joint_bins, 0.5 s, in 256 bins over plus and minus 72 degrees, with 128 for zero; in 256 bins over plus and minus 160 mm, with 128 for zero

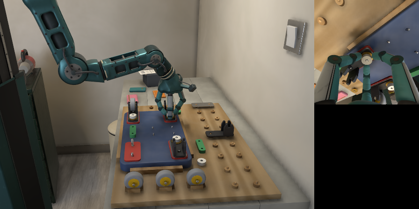R joints -21 8 93 8 -62 168, 463 162 877, 0 0 -100, -85 -53 0, 30, tips 0 -23 150, 20 12 151, -21 12 151. Torso joints 788. Base. Camera 497 -789 1323, -8 91 -40, 100 8 -1

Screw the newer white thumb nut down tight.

129 128 127 133 127 121 64 128 127 129 129 128 129 127 128 129 128 128 128 128
